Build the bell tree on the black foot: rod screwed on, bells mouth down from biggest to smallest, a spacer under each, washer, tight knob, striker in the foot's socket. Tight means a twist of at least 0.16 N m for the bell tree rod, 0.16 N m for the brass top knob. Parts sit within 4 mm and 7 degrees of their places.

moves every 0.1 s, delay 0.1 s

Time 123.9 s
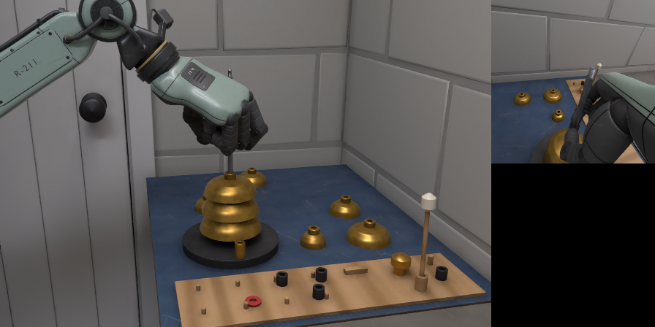C519 R495563440517591539591500459003t523540629i524569630m508554576r487552567e378546409

R500515500t501507497
R500507500
R500502500
hold
hold
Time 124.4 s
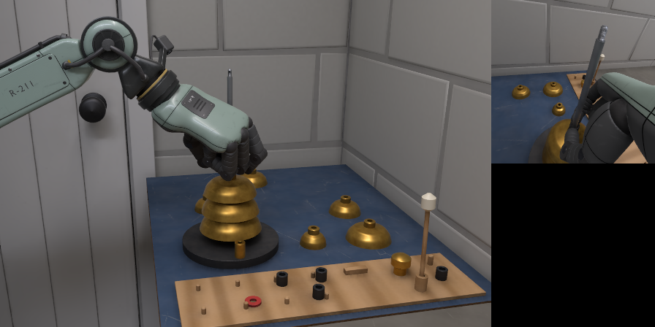C519 R495569440518590539591500459003t523540628i524569630m508554576r487552567e376546409

R500500500t500504499i501496498
R500499500t500500501i500499500
Rt500499500i500501500
R500498499
R498498497t501499499i500501499
R497497494i500501500
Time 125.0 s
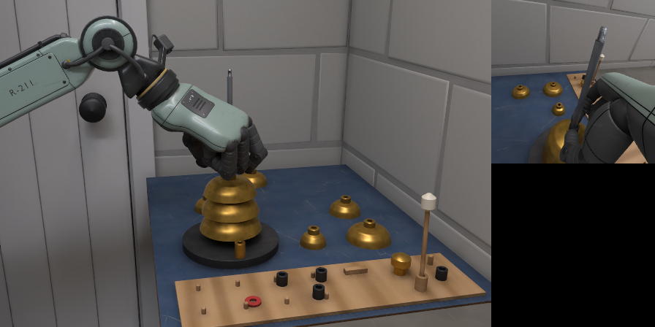C519 R495568440518591539591500458005t523538629i524571631m508554576r487552567e376546408

R495495488t500494501i499505500m500500501r500500501
R494493482t500494500i499508500m500499506r500498505
R499494480500499500500t499496500i499507500m500499507r500498506
R508496481500497500500m500500507r500499506
R521499483501494500500m500500507r500499506
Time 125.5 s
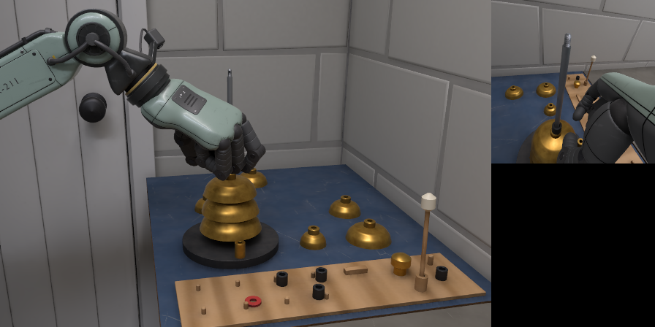C519 R493566432517590539592500460014t523533629i523579630m508553582r487550572e375546408

R533502487501492500500m500499506r500499506
R543505491501491500500r500499504
R549507494501490499500m500500502r500499502
R551509498501490499500
R550511503500490499500
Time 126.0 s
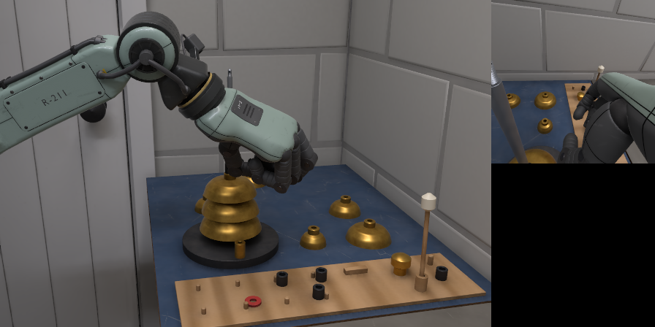C519 R515568426510589544597500476014t522533629i523580631m508552589r487548579e399542406

R547514508499491499500
R544516512499493499500
R539517515499494499500
R535518516499494499500
R531518517498495499500
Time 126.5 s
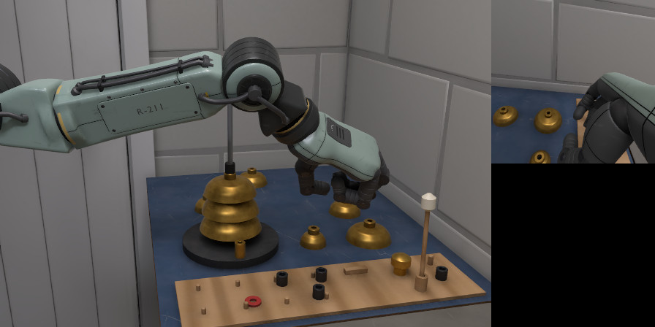C519 R539577432503590544600501493015t522533629i523580631m508553589r487548579e423532406

R526518518498496499500
R522518519499496499500
R515516518
R509514515499499499500
R503509510
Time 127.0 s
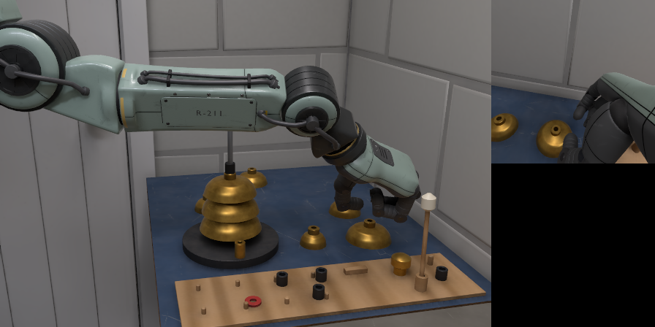C519 R551586441499590543600501501015t522533629i523580631m508553589r487548579e437521410

hold
R499501501
hold
hold
R500505506
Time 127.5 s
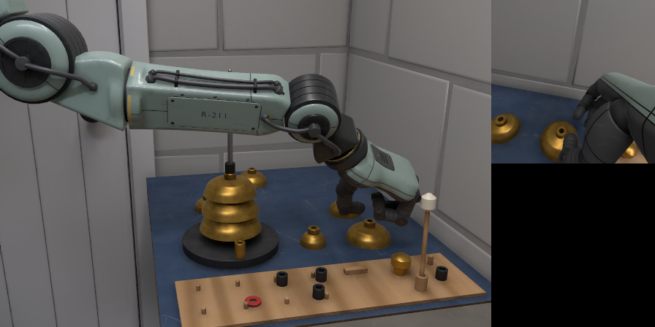C519 R552588443500591542600500501015t522533629i523580631m508553589r487548579e437521410

R500510512
R500513512
R500515507
R500513502
R500510500
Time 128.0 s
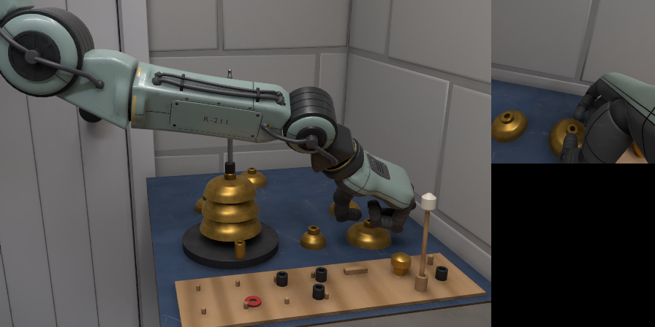C519 R552594447500591542600500501015t522533629i523580631m508553589r487548579e440519412

R500506499
hold
Rt500501500
hold
Ri500499500
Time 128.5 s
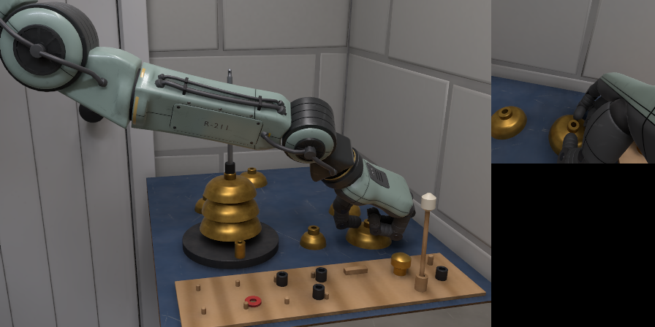C519 R552596447500591542600500501014t523533629i523579630m508553589r487548579e441518412

Rt500504500i501496500
Rt500505500i501495500
Ri500495500
Ri500495500
Ri500496500
Rt499502500i500501500
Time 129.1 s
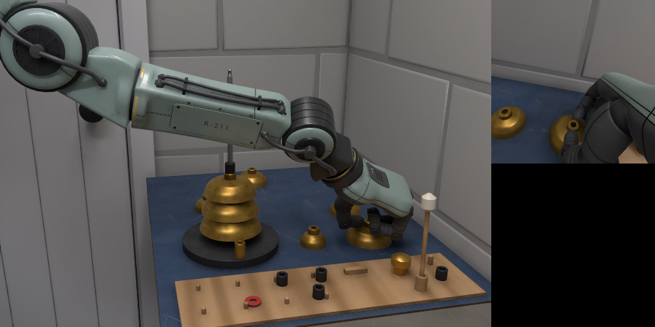C519 R552596447500591542600500501006t523538628i524573630m508553589r487548579e441518412

Rt499503500
Ri500501500
Rt499503500
Rt499503500
Rt499500500
Rt500504498i501494498m500500499r500500499
Rt501511495i502487494m500500496r500500497
Rt502518491i504482490r500500496
